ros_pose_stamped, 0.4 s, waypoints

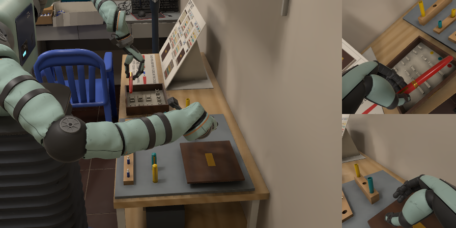R 549 -166 89, -27 58 -77, 91 42 0, 30, tips 12 18 105, 20 60 105, 6 60 106. L 370 239 95, -29 -12 -95, -96 -3 29, 8, tips 12 -28 105, 20 -49 106, 5 -48 105. Base. Camera 392 -1082 661, 8 87 -48, 100 -9 0
right_pose: {position: {x: 0.5492, y: -0.1657, z: 0.0886}, orientation: {x: -0.504, y: -0.793, z: -0.184, w: 0.289}}
right_gripper: {position: 0.0297}
right_thumb: {thumb_x: 0.0124, thumb_y: 0.0180, thumb_z: 0.1045}
right_index: {index_x: 0.0197, index_y: 0.0603, index_z: 0.1053}
right_middle: {middle_x: 0.0058, middle_y: 0.0603, middle_z: 0.1055}
left_pose: {position: {x: 0.3700, y: 0.2393, z: 0.0951}, orientation: {x: 0.715, y: -0.681, z: -0.063, w: 0.145}}
left_gripper: {position: 0.0084}
left_thumb: {thumb_x: 0.0125, thumb_y: -0.0276, thumb_z: 0.1045}
left_index: {index_x: 0.0199, index_y: -0.0486, index_z: 0.1055}
left_middle: {middle_x: 0.0047, middle_y: -0.0485, middle_z: 0.1051}
base: {forward: 0.0000, left: 0.0000, turn_left: 0.000}

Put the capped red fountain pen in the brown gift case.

right_pose: {position: {x: 0.5515, y: -0.1670, z: 0.0877}, orientation: {x: -0.505, y: -0.792, z: -0.184, w: 0.289}}
right_gripper: {position: 0.0298}
right_thumb: {thumb_x: 0.0124, thumb_y: 0.0181, thumb_z: 0.1045}
left_pose: {position: {x: 0.3681, y: 0.2448, z: 0.0545}, orientation: {x: 0.718, y: -0.674, z: -0.058, w: 0.163}}
left_gripper: {position: 0.0000}
left_thumb: {thumb_x: 0.0140, thumb_y: -0.0418, thumb_z: 0.0999}
left_index: {index_x: 0.0183, index_y: -0.0402, index_z: 0.1025}
left_middle: {middle_x: 0.0045, middle_y: -0.0419, middle_z: 0.1022}
